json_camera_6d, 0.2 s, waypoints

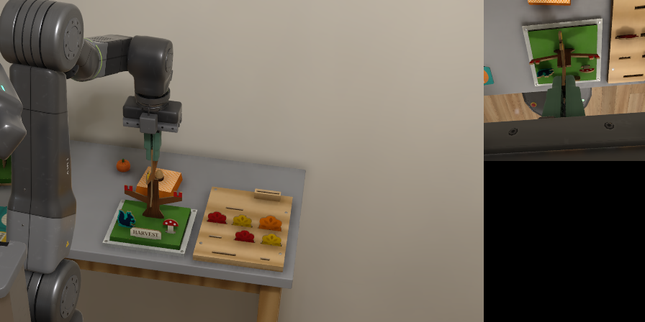R -184 -16 1634, -6 82 57, 99 13 -8, 3. Base. Camera 1102, 6 -82 -57
{"arm": {"position": [-0.184, -0.016, 1.634], "rotation": [0.135, -0.563, 0.815, 0.989, 0.125, -0.077], "gripper": 0.003}, "base": [0.000, 0.000, 0.000]}

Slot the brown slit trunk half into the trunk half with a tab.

{"arm": {"position": [-0.184, -0.006, 1.640], "rotation": [0.134, -0.563, 0.815, 0.989, 0.125, -0.077], "gripper": 0.000}, "base": [0.000, 0.000, 0.000]}
